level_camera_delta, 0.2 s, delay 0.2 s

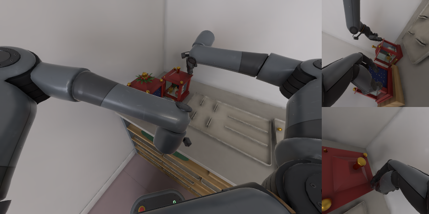R 185 339 629, 13 99 1, -10 0 100, 0, tips 18 43 123, 24 52 125, 6 47 122, -13 41 63. L 10 372 335, -32 76 56, -34 46 -82, 17, tips 17 -23 124, 25 -69 125, 6 -44 75, -13 -40 67. Base. Camera 518, 0 72 69, 100 0 0

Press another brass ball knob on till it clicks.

R500492500500500500500t500509497i499493497m500501501r500500500 L500500500500500500499t500500499i500500500m500500500r500501500 B500500500
